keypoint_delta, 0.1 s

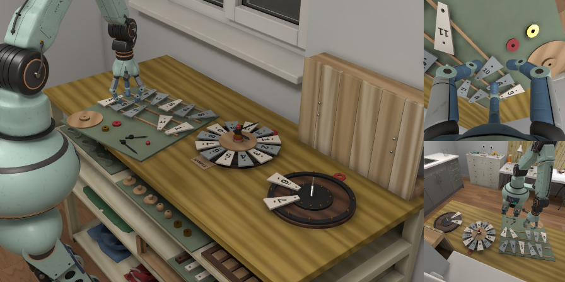R -295 877 1770, 0 100 -1, -94 0 35, 50, tips 0 -33 146, 29 16 146, -28 16 146. Base. Camera 974, 0 51 86, 100 0 0

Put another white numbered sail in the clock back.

R463502541505500501496500501t500500500i500500500m500500500 B500500500
